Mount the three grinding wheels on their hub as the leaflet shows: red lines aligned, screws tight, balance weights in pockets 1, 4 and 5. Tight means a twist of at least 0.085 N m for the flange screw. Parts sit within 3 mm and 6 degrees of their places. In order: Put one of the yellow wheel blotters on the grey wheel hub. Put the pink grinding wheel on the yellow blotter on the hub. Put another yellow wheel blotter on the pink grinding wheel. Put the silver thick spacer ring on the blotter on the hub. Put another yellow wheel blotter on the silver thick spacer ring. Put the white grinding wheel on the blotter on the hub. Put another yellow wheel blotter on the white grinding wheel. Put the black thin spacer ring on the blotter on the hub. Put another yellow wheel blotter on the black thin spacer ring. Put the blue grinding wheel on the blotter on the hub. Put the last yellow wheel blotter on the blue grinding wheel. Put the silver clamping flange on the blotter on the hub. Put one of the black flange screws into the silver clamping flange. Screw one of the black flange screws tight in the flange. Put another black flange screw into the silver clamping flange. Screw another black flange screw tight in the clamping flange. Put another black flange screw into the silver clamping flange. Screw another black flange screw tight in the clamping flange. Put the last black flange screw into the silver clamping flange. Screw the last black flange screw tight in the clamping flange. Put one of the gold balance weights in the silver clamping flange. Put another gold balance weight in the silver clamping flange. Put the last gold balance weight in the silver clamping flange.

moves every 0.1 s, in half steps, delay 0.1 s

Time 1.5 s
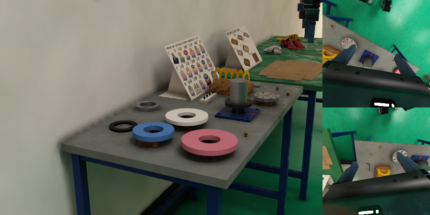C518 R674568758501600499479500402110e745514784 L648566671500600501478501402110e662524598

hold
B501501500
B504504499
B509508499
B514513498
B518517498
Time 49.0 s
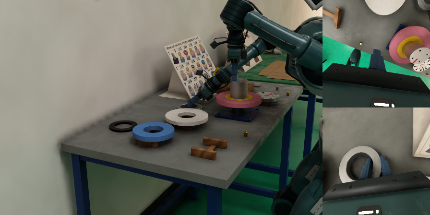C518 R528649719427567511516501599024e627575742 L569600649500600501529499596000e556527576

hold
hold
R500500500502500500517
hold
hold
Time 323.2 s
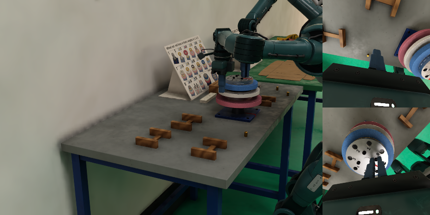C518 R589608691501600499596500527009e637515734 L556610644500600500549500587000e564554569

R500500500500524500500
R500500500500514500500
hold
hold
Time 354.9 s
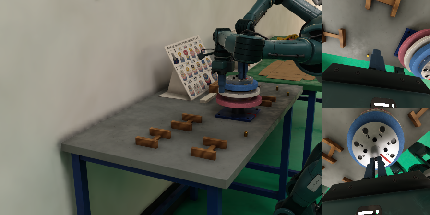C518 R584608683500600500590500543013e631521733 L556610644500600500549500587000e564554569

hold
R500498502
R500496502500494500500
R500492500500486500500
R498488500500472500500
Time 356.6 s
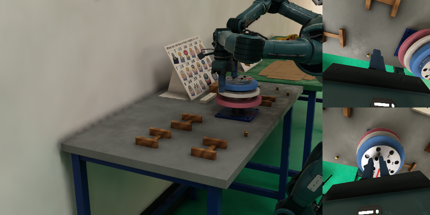C518 R576607687500600500501500600017e627532739 L556610644500600500549500587000e564554569

hold
hold
hold
R500500500500500500483
hold
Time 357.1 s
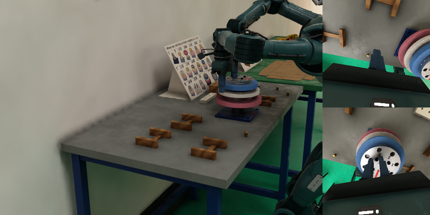C518 R576608687500600500497500600017e627533740 L556610644500600500549500587000e564554569

hold
hold
hold
hold
R500500498500514500500
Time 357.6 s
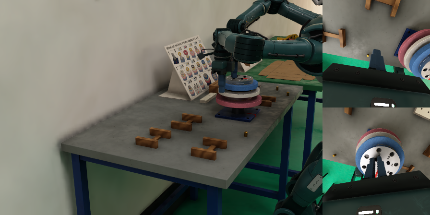C518 R576608687500600500497500600008e627533740 L556610644500600500549500587000e564554569

R501500496500540500500
R501500496500570500500
R501500496498598500500
R501498496498612500500
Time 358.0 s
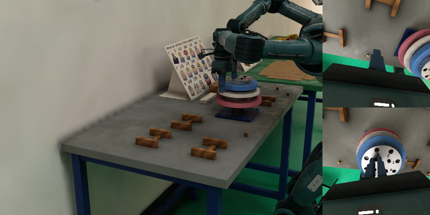C518 R576608687500600500523499597008e627531738 L556610644500600500549500587000e564554569

R500498498498616500500
R500498498500606500500
R500498498500588500500e507472479
R500498500500560500500
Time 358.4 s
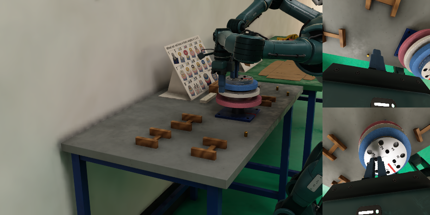C518 R576608687500600500586500552008e628526735 L556610644500600500549500587000e564554569

R500498500500528500500
R500498502500508500500
hold
hold
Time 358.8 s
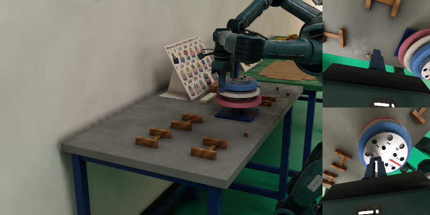C518 R576608687500600500596500527008e629524733 L556610644500600500549500587000e564554569

R500498502500500500510
R500498502500500500509
R500500500
hold
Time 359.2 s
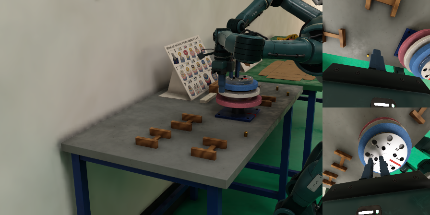C518 R576608687500600500596500527017e629524733 L556610644500600500549500587000e564554569

R500498498500496500500
R500494500500490500500
R504490501500478500500
R508486503500462500500
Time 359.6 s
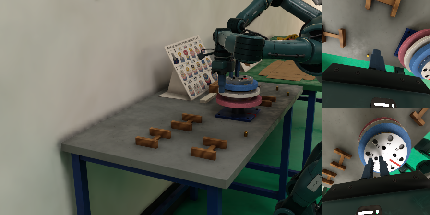C518 R576607687500600500595500532017e629524733 L556610644500600500549500587000e564554569

R516488504500452500500
R525494507500444500500
R533498508500440500500
R535500511502440500500
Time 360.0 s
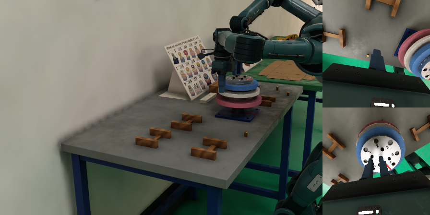C518 R580605688500600499577500564017e631524737 L556610644500600500549500587000e564554569

R535500511502440500500
R533502508500442500500
R525506507500444500500
R516512504500446500500
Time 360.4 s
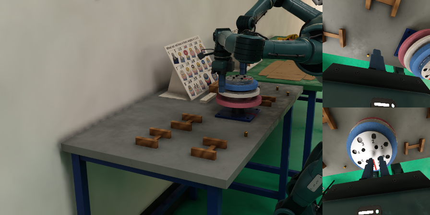C518 R587605690500600500543500590017e634525744 L556610644500600500549500587000e564554569

R508514501500454500500
R502512500500468500500
R500508500500482500500
hold
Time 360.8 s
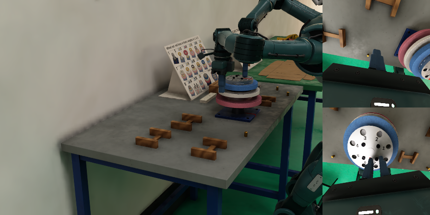C518 R589608690500600500515500599017e634528746 L556610644500600500549500587000e564554569

hold
hold
R498500502
R498500502500500500483
R500500502
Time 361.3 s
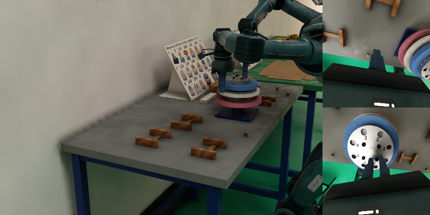C518 R588608691500600500514500599017e634529747 L556610644500600500549500587000e564554569

hold
hold
R500500500500506500500
R500498500500528500500
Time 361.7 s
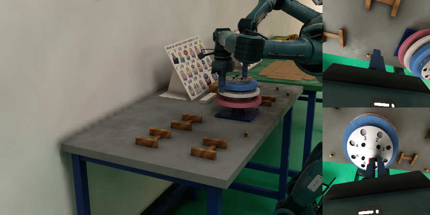C518 R588608691500600500514500599008e634529747 L556610644500600500549500587000e564554569

R500498500500556500500e504480486
R500498498500584500500
R500500498498604500500
R500500498498614500500
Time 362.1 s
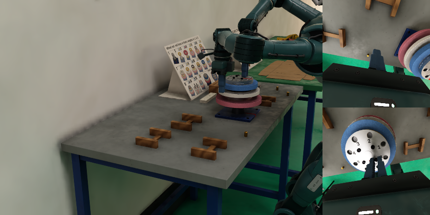C518 R589608691500600500556500583009e634526745 L556610644500600500549500587000e564554569

R500498500498614500500e508466471
R498498500500596500500
R498498500500576500500
R500498500500544500500
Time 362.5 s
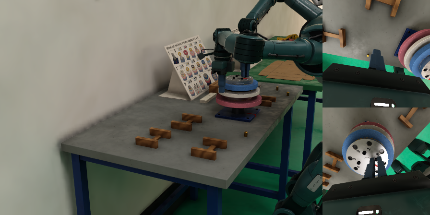C518 R589608691500600500597500523009e636519739 L556610644500600500549500587000e564554569

hold
R500498500500502500500
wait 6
R500498500500500500510
hold
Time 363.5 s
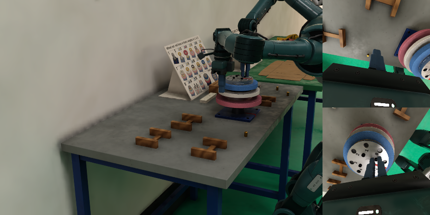C518 R589608691500600500599500510009e636518738 L556610644500600500549500587000e564554569

hold
hold
R500496500 L502502500500502500526
R500490500 L504506499500506500500
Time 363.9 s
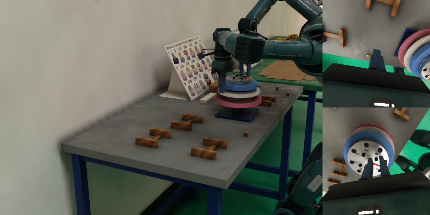C518 R588608691500600500600500510019e636518738 L556610644500600500549500587000e564554569

R501482506500496500500 L509516495500516500500
R502478516500490500500 L517526492500526500500
R505486539500478500500 L523534491500534500500
R509500566500460500500 L526540489500540500500
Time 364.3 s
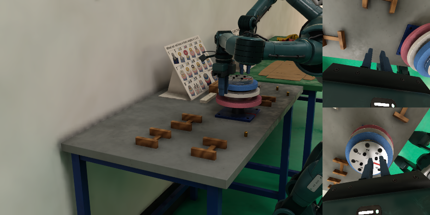C518 R589604692500600500599500513019e638517739 L558613643500600500558500581026e565555568

R513512586500448500500 L528544488500544500500
R512516592502444500500 L528544488500544500500
R514518595502444500481 L528544488500544500500
R514516595502442500500 L528544488500544498500
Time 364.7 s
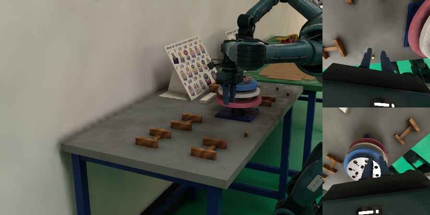C518 R591606708500600500589500545019e645522752 L563622641500600500580500560026e566559566

R514518595502442500500 L526542489500540498500
R510518590502444500500 L524538489500534500500e503506492
R510518574500452500500 L517530492500526500500
R507514553500464500500 L511520495500518500500
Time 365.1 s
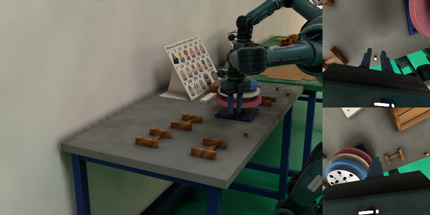C518 R593609728500600500564500577000e654529765 L569631639500600500594500535026e566562565

R504508529502480500500 L506512497
R500502512502492500500 L502504498500502500500
hold
hold
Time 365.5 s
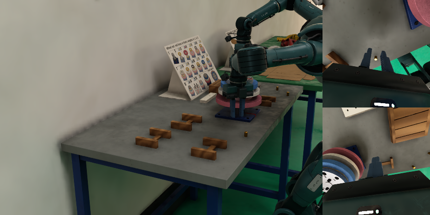C518 R594611735500600500549500587000e658532768 L570634638500600500596500527026e566562565

hold
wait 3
R498502498
hold
R500500500
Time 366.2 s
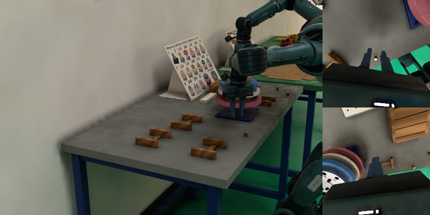C518 R594611735500600500549500587000e658532768 L570634638500600500596500527026e566562565

hold
B499501500
B492505500
B480513501
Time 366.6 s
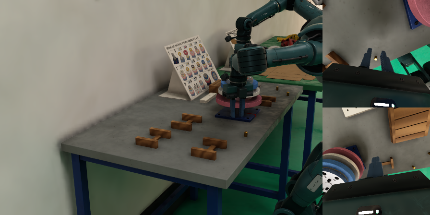C518 R594611735500600500549500587000e658532768 L570634638500600500596500527026e566562564

B471519501
B470520501
B478514501
hold
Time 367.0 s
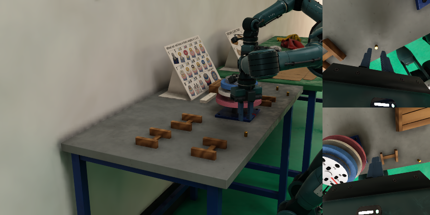C518 R600611722500600500549500587000e663532757 L577633625500600500596500528026e572562554

hold
hold
hold
hold
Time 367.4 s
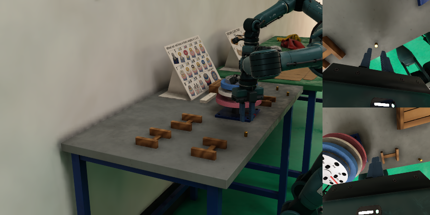C518 R600611722500600500549500587000e664532755 L577634625500600500596500528026e574562551

hold
hold
L500508500
L500516500
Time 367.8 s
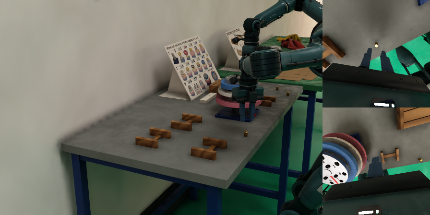C518 R600611722500600500549500587000e664532755 L577634625500600500596500528026e573562551

L500526500
L500530500
L500528498
L502520498
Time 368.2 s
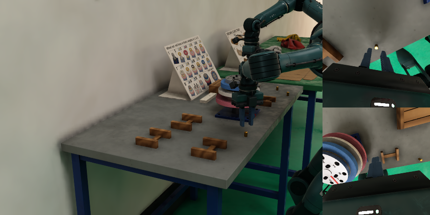C518 R600611722500600500549500587000e664532755 L577639625500600500596500528026e573564552

L500510500
L500504500
hold
hold
L500504502
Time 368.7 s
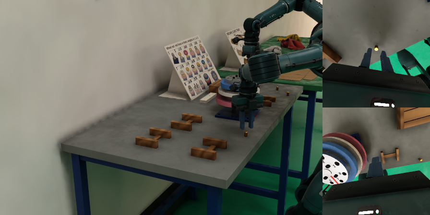C518 R600611722500600500549500587000e664532755 L577641624500600500596500528026e573565552

L500510502
L500518502
L498524502
L498520502
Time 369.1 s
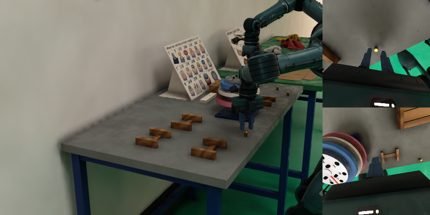C518 R600611722500600500549500587000e664532755 L577643625500600500596500528026e572566553

L498514500
hold
L500502500
hold
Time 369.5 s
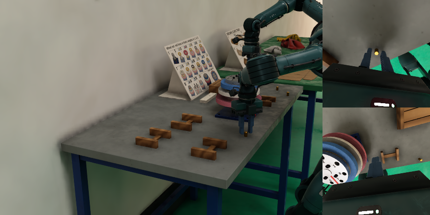C518 R600611722500600500549500587000e664532755 L577646625500600500596500528026e572567554

L500500500500502500474
hold
hold
hold
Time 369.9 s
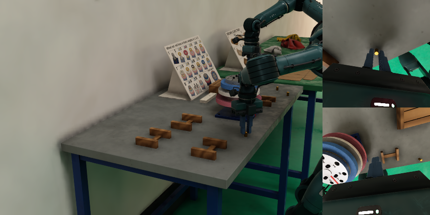C518 R600611722500600500549500587000e664532755 L577646625500600500596500527012e572568554

hold
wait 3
L500494500
L500484502
L501462510
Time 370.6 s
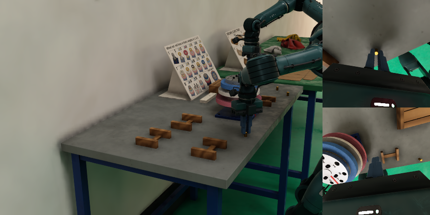C518 R600611722500600500549500587000e664532755 L577646625500600500596500527011e572567554

L502444518500502500500
Re500500500 L503428537500506500500e486468528
L503420555500508500500e477462549
L503420569500508500500e473462563
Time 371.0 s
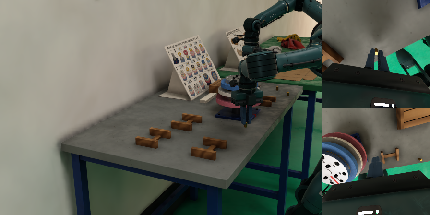C518 R600611722500600500549500587000e664532755 L577635629500600500597500525011e571563556

L504424575500508500500e474464571
L505428579500510500500e477464580
L505432583500510500500e482462586
L504436587500510500500
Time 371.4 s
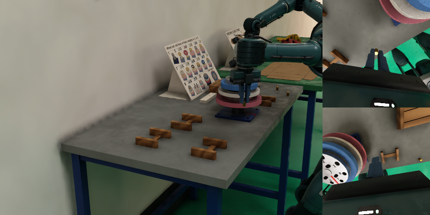C518 R600611722500600500549500587000e664532755 L578619644500600500598500519011e565555570

L504440591500510500500
L506446590502508500500
L505452583502508500500
L505462571500508500500
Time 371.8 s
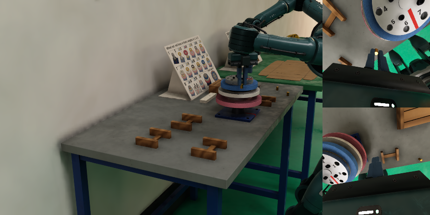C518 R600611722500600500549500587000e664532755 L579606663500600500599500512011e564549589

L502474559500506500500
L502488545502504500500
L502498531
L502506516
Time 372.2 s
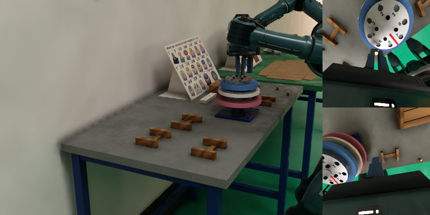C518 R600611722500600500549500587000e664532755 L580600676500600500600500507011e565546602

L499508506
hold
L500502500
hold
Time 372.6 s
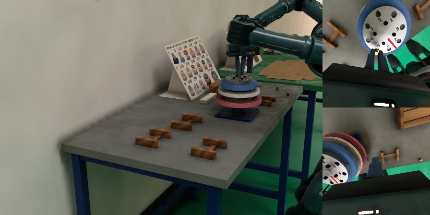C518 R600611722500600500549500587000e664532755 L580601678500600500600500507011e565547604

hold
L500502500
hold
L502504500
L504506501
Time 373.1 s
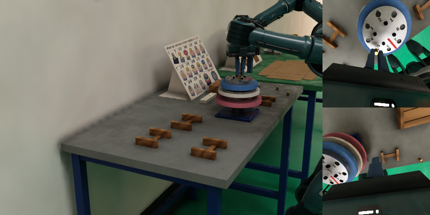C518 R600611722500600500549500587000e664532755 L580602678500600500600500507011e565547604

L504508501
L502510500500502500500
L500510500
L500510500
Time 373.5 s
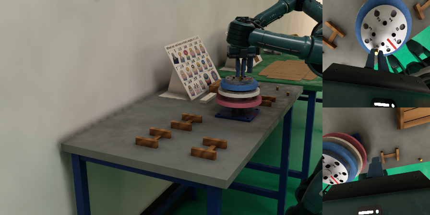C518 R600611722500600500549500587000e664532755 L581604678500600500600500506011e565548604

L500510500
L500510500
L500510500
L500508500
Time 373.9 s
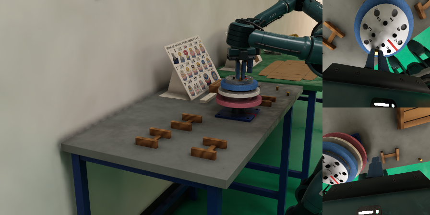C518 R600611722500600500549500587000e664532755 L581606678500600500600500506011e565549604

L500506500
hold
hold
L500502500500500500510
L500502500500500500509
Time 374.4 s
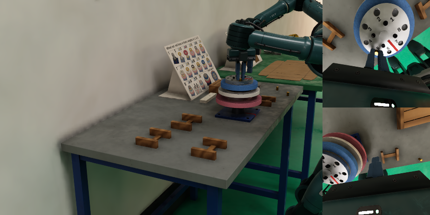C518 R600611722500600500549500587000e664532755 L581606678500600500600500506011e564549604

hold
hold
R507504505 L500496500
R522510513 L500490500
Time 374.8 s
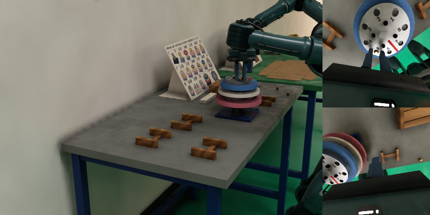C518 R600611722500600500549500587000e664532755 L581607678500600500600500506020e564549604

R547522526 L498482498500498500500
R572532538e570528538 L495474493500494500500
R586540548500500500526e589548546 L486478484500486500500
R592544551e601566546 L476488470500476500500
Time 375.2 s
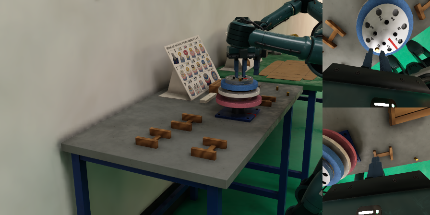C518 R612616728499600500549500587000e673535760 L580603677500600501600500509020e565548603

R594546551e608574537 L467498461498470500500
R592544551e612568523 L465502457498468500500
R594544553e614568509 L465502457500466500480
R594542551e617566498 L465504457500466500500e500496454
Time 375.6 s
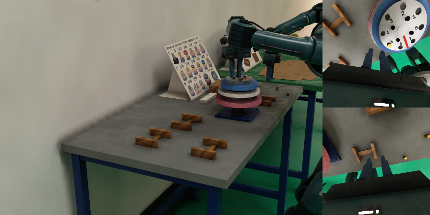C518 R631625739499600500549501587026e695549768 L573602669500600500595500530020e564547595

R594544551e617558485 L465504457500468500500
R592544551e613550473 L465502459500468502500
R583546545 L468502465500472502500
R566546537 L479502475498480500500
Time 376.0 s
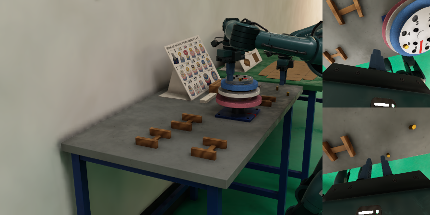C518 R650635750499600500549501587026e720562765 L566603660500600500585500552000e564547585

R543542526 L488500486498488500500
R520532513
R506520503
L498500500
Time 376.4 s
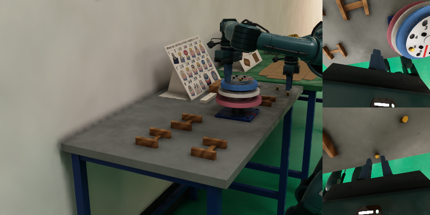C518 R658642754499600500549501587026e731566761 L564603657500600500581500558000e564547582

hold
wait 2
R500504502
R500508502
R500516502
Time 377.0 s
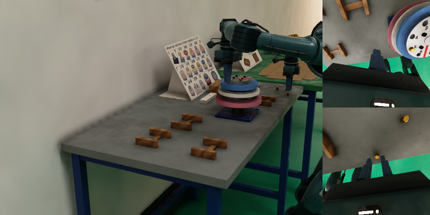C518 R658643754499600500549500587026e730566761 L564603657500600499581500558000e564547582

R499520504
R499518504
R498512502
hold
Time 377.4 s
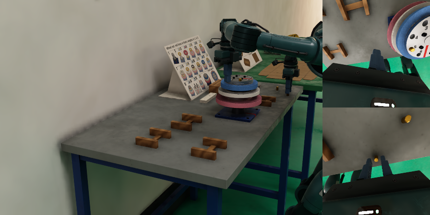C518 R658647755500600500549500587026e729566762 L564603657500600499581500558000e564547582

R500502500
hold
R502500500500500500474
hold
